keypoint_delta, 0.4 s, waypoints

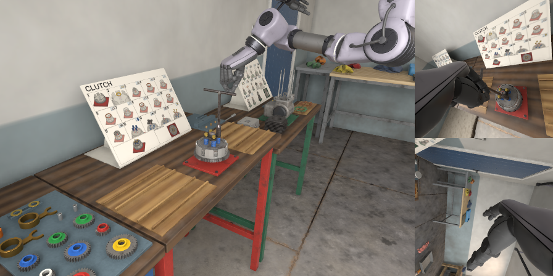R 501 -16 1596, 89 45 -1, 10 -16 98, 96, tips 15 -12 123, 26 105 124, 5 106 125, -16 106 122, -40 102 103. L 81 224 897, 0 100 1, 100 0 9, 0, tips 16 -44 123, 21 -55 125, 5 -49 125, -12 -41 60, -27 -39 55. Base. Camera 492, 1 40 92, 100 -2 0

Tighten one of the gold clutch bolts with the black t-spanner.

R500500500t500500500i500500500 L487501487503500501494499498t500498499i500503500m500499500r500500499l500500500 B500500500
